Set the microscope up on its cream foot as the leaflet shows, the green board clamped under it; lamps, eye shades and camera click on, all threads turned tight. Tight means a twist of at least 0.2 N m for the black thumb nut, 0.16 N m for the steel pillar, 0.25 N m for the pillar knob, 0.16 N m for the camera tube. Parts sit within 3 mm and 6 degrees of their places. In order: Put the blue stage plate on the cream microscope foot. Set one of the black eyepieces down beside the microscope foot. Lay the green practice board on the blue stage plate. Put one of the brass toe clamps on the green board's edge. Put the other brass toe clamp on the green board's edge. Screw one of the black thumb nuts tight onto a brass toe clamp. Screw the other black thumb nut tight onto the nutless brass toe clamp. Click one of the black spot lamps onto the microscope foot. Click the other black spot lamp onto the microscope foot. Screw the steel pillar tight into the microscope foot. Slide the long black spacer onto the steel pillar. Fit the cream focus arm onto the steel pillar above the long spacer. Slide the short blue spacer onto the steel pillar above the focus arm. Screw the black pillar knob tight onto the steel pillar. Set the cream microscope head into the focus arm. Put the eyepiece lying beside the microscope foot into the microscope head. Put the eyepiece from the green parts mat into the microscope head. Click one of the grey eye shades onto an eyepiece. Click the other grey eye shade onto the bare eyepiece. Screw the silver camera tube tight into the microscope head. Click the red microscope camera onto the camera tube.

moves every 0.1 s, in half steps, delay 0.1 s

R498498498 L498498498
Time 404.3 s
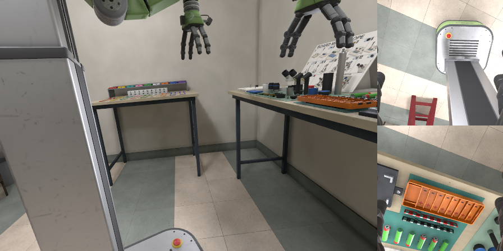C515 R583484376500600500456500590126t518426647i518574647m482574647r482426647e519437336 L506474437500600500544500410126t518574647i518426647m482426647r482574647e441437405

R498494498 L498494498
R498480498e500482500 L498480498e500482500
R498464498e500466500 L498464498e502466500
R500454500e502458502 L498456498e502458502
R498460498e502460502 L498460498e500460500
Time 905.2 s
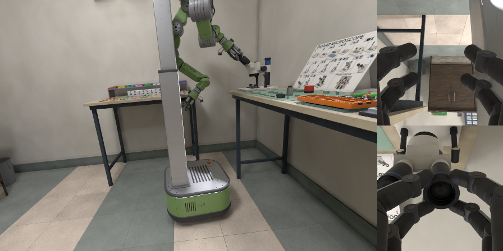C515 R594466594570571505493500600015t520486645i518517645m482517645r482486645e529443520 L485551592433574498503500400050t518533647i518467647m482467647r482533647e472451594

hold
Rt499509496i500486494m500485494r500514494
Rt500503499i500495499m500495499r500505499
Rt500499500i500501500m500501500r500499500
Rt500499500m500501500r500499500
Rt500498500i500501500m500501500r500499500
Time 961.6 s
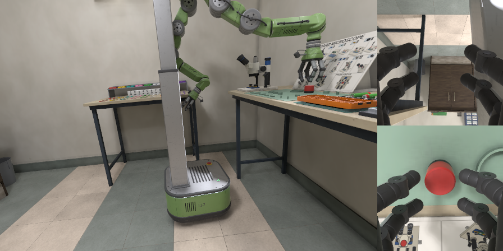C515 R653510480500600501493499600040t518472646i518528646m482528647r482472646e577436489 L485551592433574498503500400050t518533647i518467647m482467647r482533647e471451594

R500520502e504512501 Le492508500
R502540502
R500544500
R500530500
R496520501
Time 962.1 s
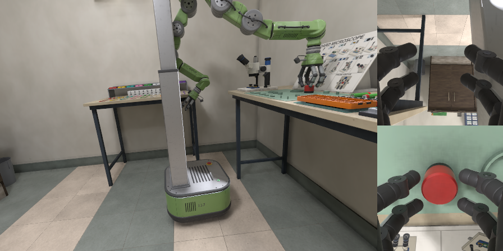C515 R653519480499600501493499600040t518472646i518528646m482528647r482472646e580437488 L485550592433574498503500400050t518533647i518467647m482467647r482533647e470452594

hold
hold
hold
hold
Rt500501500i500498500m500497500r500502500
Rt500507500i500492500m500492500r500508500
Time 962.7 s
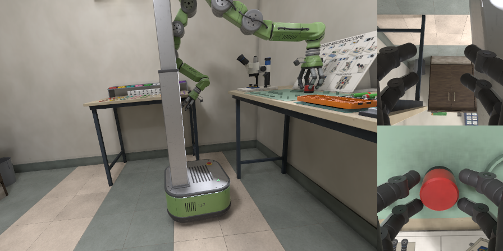C515 R653520480500600501493499600040t518472646i518528646m482528647r482472646e580437488 L485551592433574498503500400050t518533647i518467647m482467647r482533647e470452594

Rt500506501i500496500m500496500r500505500
Rt500506498i500489497m500489497r500510497
Rt500501500i500499500m500498500r500501500
Ri500496501m500496501r500503501
Rt500507499i500491498m500492498r500509498
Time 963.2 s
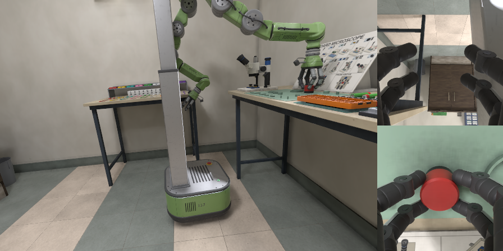C515 R653520480500600501493499600027t518478645i518520645m482520646r482479645e579437488 L485551592433574498503500400050t518533647i518467647m482467647r482533647e470452594

Rt500518494i500476490m500476490r500524490
Rt500526488i500465480m500465480r500535481
Rm500467482
R498494500m500470483r500530484
R498480500i500466482m500470484
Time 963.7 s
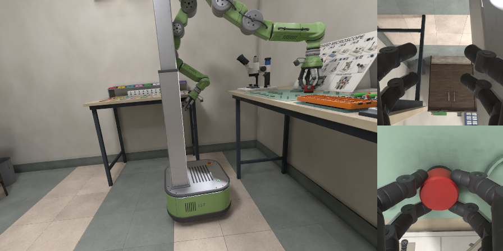C515 R653520480499600501493499600022t519481645i518519645m482515645r482483644e579437488 L485551592433574498503500400050t518533647i518467647m482467647r482533647e470452594

R498468500
R498474500
R498488500
hold
hold
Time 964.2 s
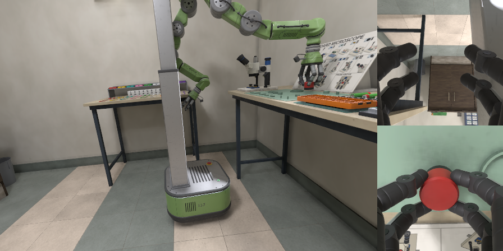C515 R653515480500600500493499600022t519481645i518519645m482515645r482483644e578438489 L485551592433574498503500400050t518533647i518467647m482467647r482533647e470452594

R489482529
R481462559
R473446587498498498500
R470438604498496500500
R468434613500496502500
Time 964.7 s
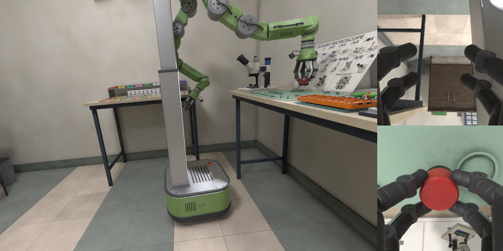C515 R651509491500600500492500600022t519481645i518519645m482515645r482483644e573441494 L485550592433574498503501400050t518533647i518467647m482467647r482533647e470452594

R468432613500496502500i501466481m501471484
R467432611500496502500
R467432611500496502500
R468432613500496500500
R468432613500496500500
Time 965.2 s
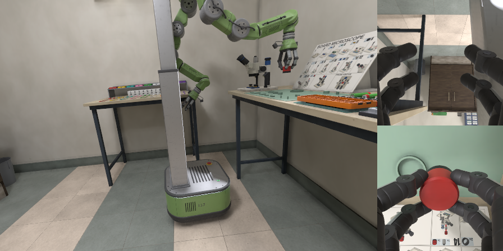C515 R642491520500600499489501599022t519481645i518519645m482515645r482484644e568441505 L485551592433574498503500400050t518533647i518467647m482467647r482533647e470452594

R468432613500496502500
R468432613502496502500i501466481m501471485r501530485
R468432613502496502500
R467432611500496502500
R467430611500496500500i501466481m501471485r501529484e503436556 Le498500500
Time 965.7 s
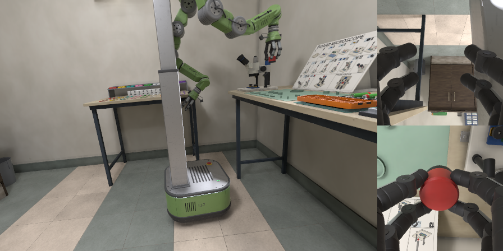C515 R634473551500600500485500599022t519481645i518519645m482515645r482484645e568433518 L485551592433574498503500400050t518533647i518467647m482467647r482533647e470452594

R467432611502496500500i501466481m501471485r501529484e501426557 Le498500498
R467432609502496500500i501466481m501471485r501529484e502426559 Le499500496
R468434602500496500500i501466481m501472485r501529484e506436562
R473444587i501466481m501472485r501529484e507450556
R479458566502498500500i501466480m501472485r501529484e505464544
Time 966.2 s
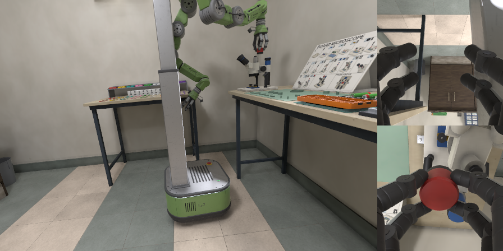C515 R625454583500600499481501598022t519481645i518519645m482515645r482484645e569413537 L485551592433574498503500400050t518533647i518467647m482467647r482533647e470452594

R489476535i501466480m501472485r501529484e502480522
Ri501466480m502472485r502529484e502494508
R497498495i502466481m502472485r502529484
Ri502466481m502472485r502529484
R497500496i502466481m502472486r502529485
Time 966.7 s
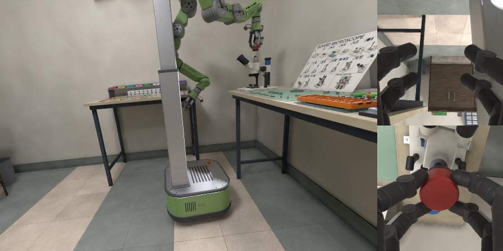C515 R624450590500600499481501598022t519481645i518519645m482515645r482484645e569410540 L485551592433574498503500400050t518533647i518467647m482467647r482533647e470452594

R498512498i502466481m502472486r502529485
R497526496i502466481m502472486r502529485
R495532495500498500500i502466481m502472486r502529485
R494532493i502466481m502472486r502529485
R497528495i502466481m502472486r502529485
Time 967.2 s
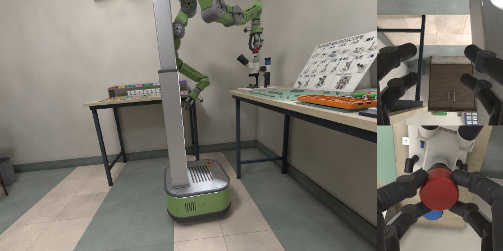C515 R623455590500600499480501598022t519481645i518519645m482515645r482484645e569414539 L485551592433574498503500400050t518533647i518467647m482467647r482533647e470452594

R497524496i502466481m502472486r502529485
R498512498t498524488i502465481m502472486r502529484
Ri502465481m502472486r502529484
Ri502465481m502472486r502529485
Ri502465481m502472486r502529485
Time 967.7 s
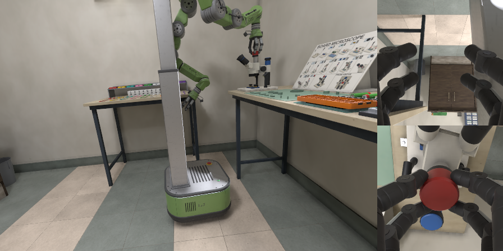C515 R623460589500600499480501598022t519481645i518519645m482515645r482484645e568418539 L485551592433574498503500400050t518533647i518467647m482467647r482533647e470452594

Ri502465481m502472486r502529485
Ri502465481m502472486r502529485
R497496495i502465480m502472486r502529484
Ri502465480m502472486r502529484
Ri502465480m502472486r502529484
Ri502465480m503472486r502529484
Ri502465480m503472486r502529484
Ri502465480m503472486r502529484
R497502496i502465480m503472486r503529484
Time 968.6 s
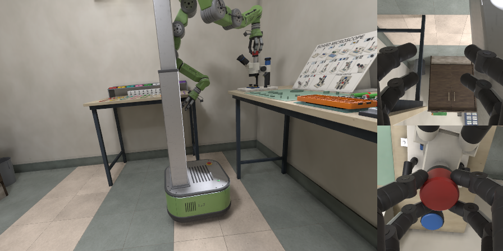C515 R623460589500600500480501598022t519481645i518519645m482515645r482484645e568418538 L485551592433574498503500400050t518533647i518467647m482467647r482533647e470452594

R497510496i502465480m503472486r503529484
R497516496i502465480m503472486r503529484
R497520496500500500500i503465480m503472486r503529484
R499522496i503465481m503472487r503529485
R499522496i503465481m503472487r503529485
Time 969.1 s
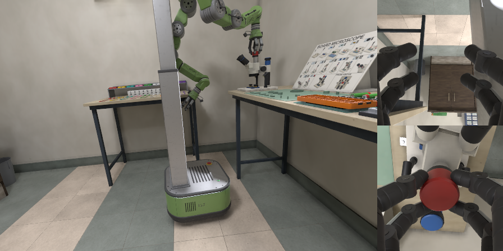C515 R623461589502600500480500598022t519481645i518519645m482515645r482484644e568419538 L485551592433574498503500400050t518533647i518467647m482467647r482533647e470452594

R497514496t499523490i500466483m500469483r500530484
R497504496
R497496496
R497492496
R497490496
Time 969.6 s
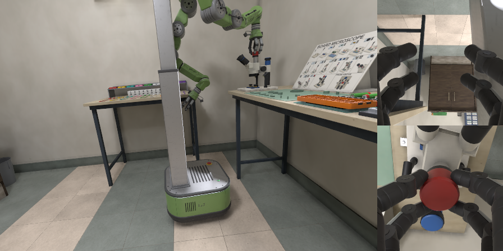C515 R623461589501600500480500598022t519481645i518519645m482515645r482484644e568419538 L485551592433574498503500400050t518533647i518467647m482467647r482533647e470452594

hold
R497490496
hold
hold
R498492492500494500500
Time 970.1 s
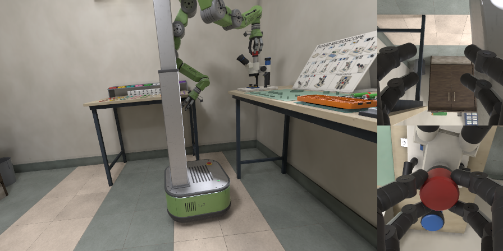C515 R623461589500600500480500598022t519481645i518519645m482515645r482484644e568418538 L485551592433574498503500400050t518533647i518467647m482467647r482533647e470452594

R499492486500486500500
R499492484500482500500
R499494484500484500500
R498494488500490500500
hold
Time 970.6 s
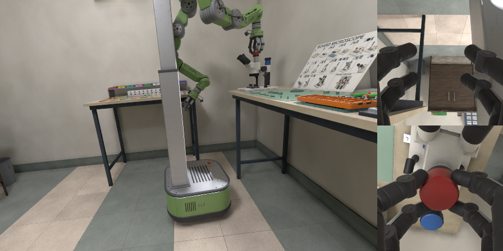C515 R623460586501600501468500595022t519481645i518519645m482515645r482484644e567419536 L485551592433574498503500400050t518533647i518467647m482467647r482533647e470452594

R497494505498500500500
R496494511498504500500
hold
R498494500
R498494498
